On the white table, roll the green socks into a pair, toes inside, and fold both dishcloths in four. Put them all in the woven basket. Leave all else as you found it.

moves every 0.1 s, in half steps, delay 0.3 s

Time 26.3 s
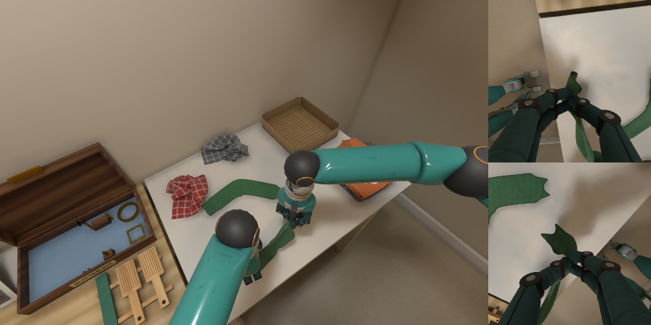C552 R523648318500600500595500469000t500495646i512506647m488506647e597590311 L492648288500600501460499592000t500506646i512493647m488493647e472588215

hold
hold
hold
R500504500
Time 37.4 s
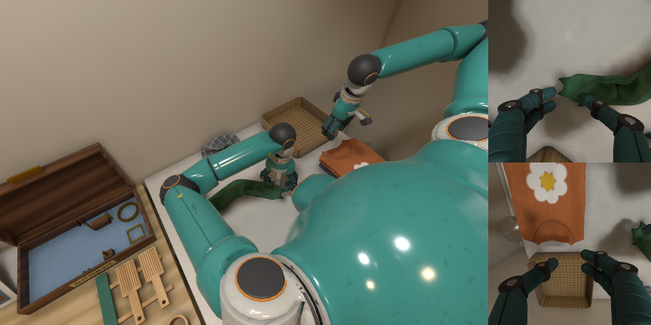C552 R571635389498599510414504449033t500474645i512524647m488525646e649571387 L518668357500600500403500524040t500529645i512472646m488472646e453617321

R562480535491514498500
R535490520 L500500500
R512498508498502499500
hold
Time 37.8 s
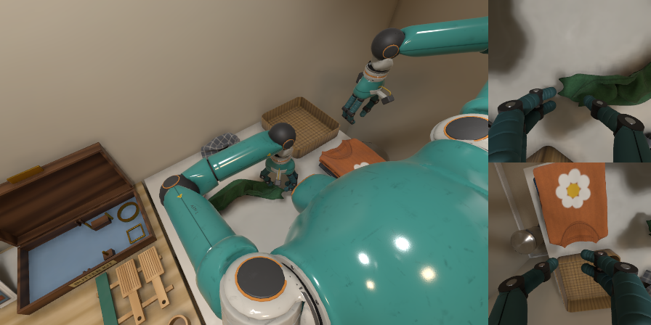C552 R588630399499600502408500461033t500474645i512524647m488525646e659566375 L518668357500600500403500523040t500529645i512472646m488472646e453617321

hold
hold
hold
L498528506500506500500t500505500i500495500m500495500
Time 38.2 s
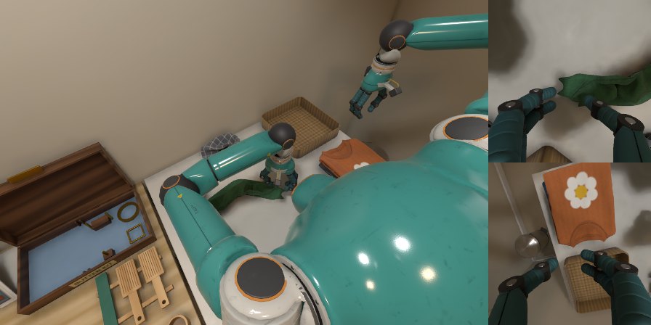C552 R591629401500600500407500462033t500474645i512524647m488525646e660565374 L518668357500600500403500523040t500529645i512472646m488472646e453617321

L496554510500510500500
L496558507
L497548503
L499528502
hold
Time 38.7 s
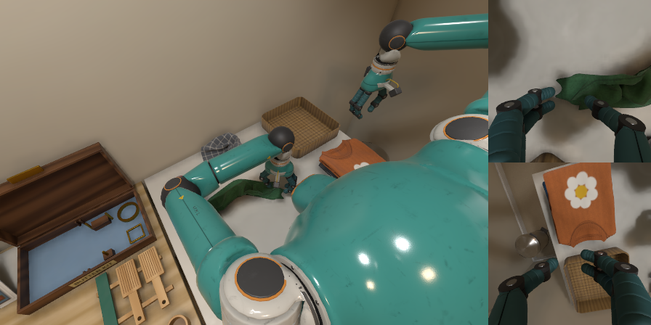C552 R591629401500600500407500462033t500474645i512524647m488525646e660565374 L518675359500600499404500527047t500533645i512469646m488468646e454621319

R500500500
hold
Lt500497501i500504500m500504500
Lt500496500m500505500
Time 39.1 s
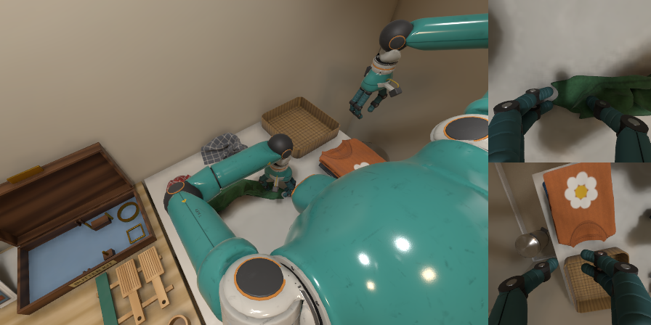C552 R591629400500600500407500462033t500474645i512524647m488525646e660565374 L517680359499600500404499527049t500534645i512468646m488467646e454623319

Li500505500
Lt500496500i500505500m500505500
Lt500496500i500504500m500505500
Li500504500m500505500
Lt500496500i500504500m500505500
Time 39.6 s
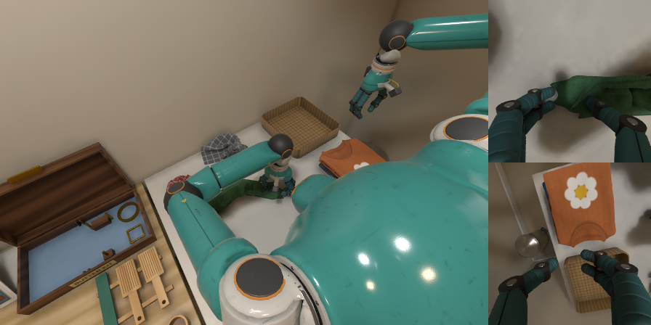C552 R591629400500600500407500462033t500474645i512524647m488525646e660565374 L517680359499600500404499527043t500531645i512472646m488471646e454622319

Li500504500m500505500
Lt500496500i500504500m500505500
Li500504500m500505500
Lt500496500i500504500m500505500
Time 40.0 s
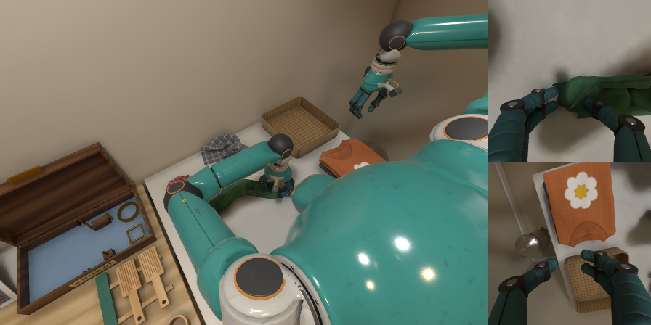C552 R591629400500600500407500462033t500474645i512524647m488525646e660565374 L517680359499600500404499527035t500529645i512476646m488477646e454622319

Li500504500m500505500
Lt500501500i500504500m500505500
Lt500502501i500504500m500505500
Li500504500m500505500
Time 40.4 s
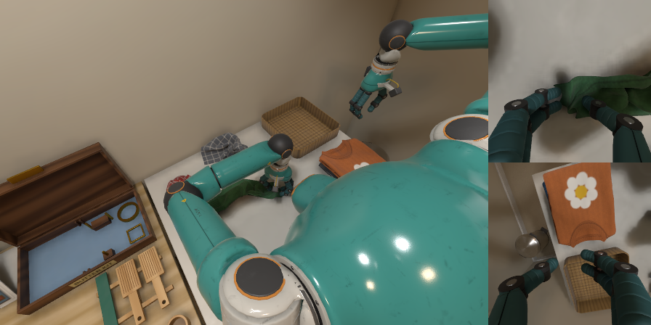C552 R591629400500600500407500462033t500474645i512524647m488525646e660565374 L517680359499600500404499527027t500526645i512481646m488482646e454622319

Li500504500m500505500
Li500504500m500505500
Li500504500m500505500
Li500504500m500505500
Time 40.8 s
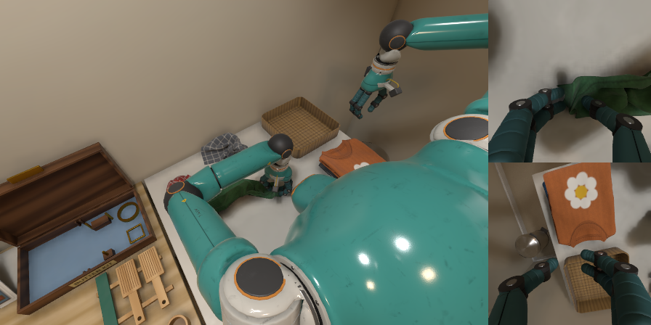C552 R591629400500600500407500462033t500474645i512524647m488525646e660565374 L517680359499600500404499527022t500526645i512485646m488488647e454622319

Li500504500m500505500
Li500504500m500505500
Li500505500m500505500
Li500505500m500505500
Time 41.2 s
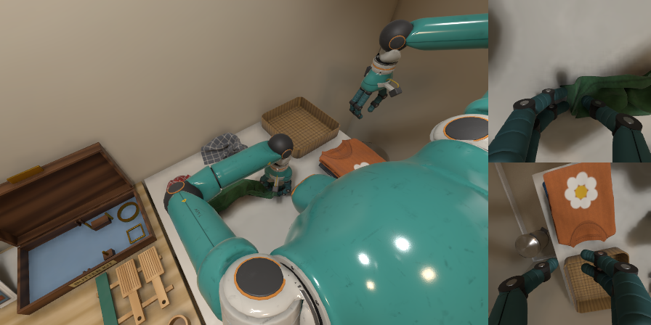C552 R591629400500600500407500462033t500474645i512524647m488525646e660565374 L517679359499600500404499527017t500526645i512490646m488494647e454622319

Li500505500
Li500505500
Li500505500
Lt500498500i500501499m500502499
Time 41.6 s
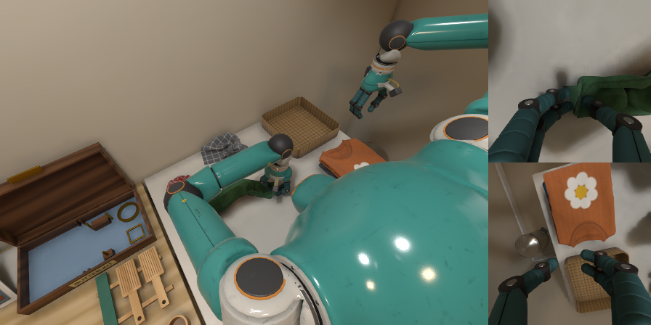C552 R591629400500600500407500462033t500474645i512524647m488525646e660565374 L517679359499600500404499527012t500527645i512495647m488499647e454622319

Lt500494499i500503498m500505498
Lt500496500i500502500m500500499
L501506498m500499501
Lt500497501m500498501
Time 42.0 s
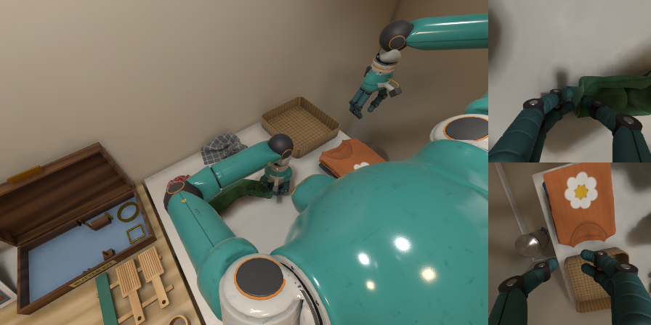C552 R591629400500600500407500462033t500474645i512524647m488525646e660565374 L517680359499600500404499527009t500526645i512499646m488501646e454622319

Lt500497501
Lt500496501
Lt500496500
Lt500498499i500502499m500502499
Lt500494498i500505498m500505498
L500502497500500497500t500497499i500502499m500502499
L489482501500500494500t500493499i500505498m500505498
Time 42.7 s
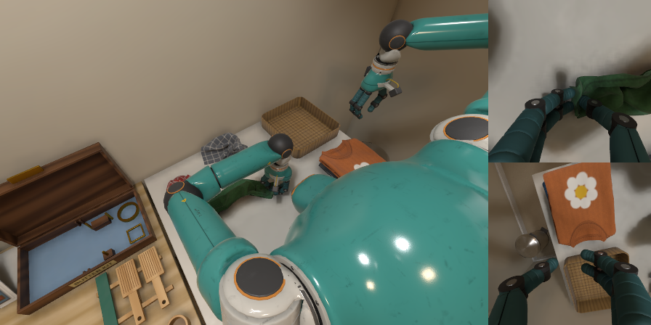C552 R591629400500600500407500462033t500474645i512524647m488525646e660565374 L517679359499600500404499527003t500521645i512500647m488500647e454622319

L475458505496498489500t500490497i500507496m500507496
L459448507494494479500
L450452509492492469500t500490497
L441470510491490458500
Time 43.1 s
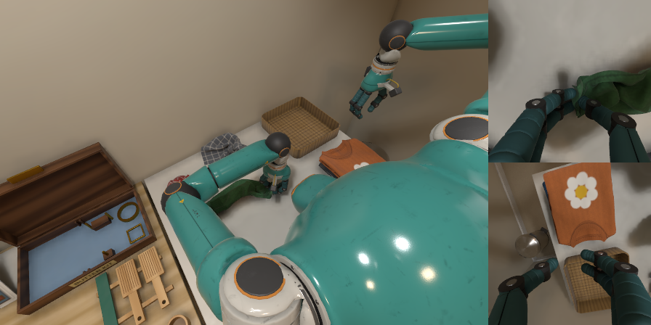C552 R591629400500600500407500462033t500474645i512524647m488525646e660565374 L515675360503600499404503526000t500519645i512502646m488502646e451621317

L434488512489490451500t500491497
L434510512489490448500t500501500i500499500m500499500
L438526510492490451500t500496499i500502499m500502499
L448538508493492462500t500492497i500506497m500506497
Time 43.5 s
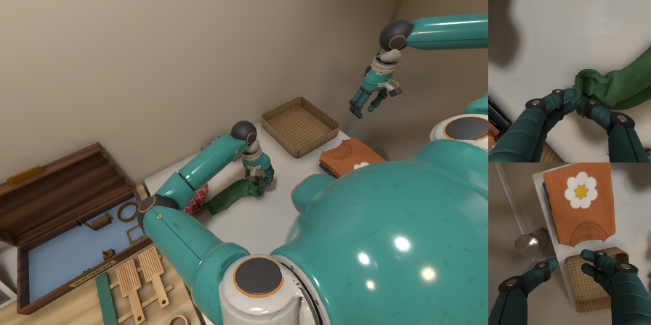C552 R591629400500600500407500462033t500474645i512524647m488525646e660565374 L503668362533594494408533519000t500518645i512501646m488501646e440621305

L459538507495494475500t500490496i500508496m500508496
L479524503499496486500
L493510499t500491497
hold
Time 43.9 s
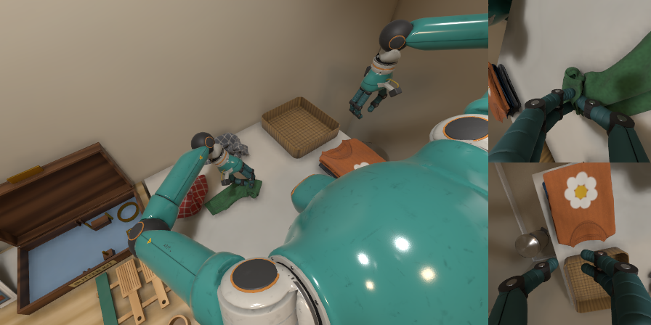C552 R591629400500600500407500462033t500474645i512524647m488525646e660565374 L492674364559580491421560511000t500517644i512501646m488501646e438628296

hold
hold
hold
Lt500493497i500505497m500505497
Lt500499499i500493500m500493500
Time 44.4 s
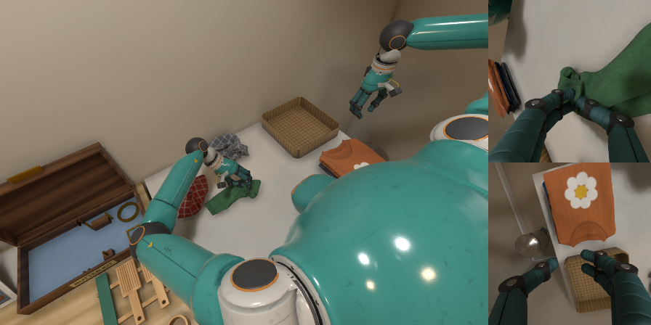C552 R591629400500600500407500462033t500474645i512524647m488525646e660565374 L491675364561579492422562511000t500517644i512501646m488501646e438629295

Lt500505501i500481501m500481501
Lt500508501i500481500m500481500
Lt500509501i500479500m500479500
Lt500505501i500488500m500488500
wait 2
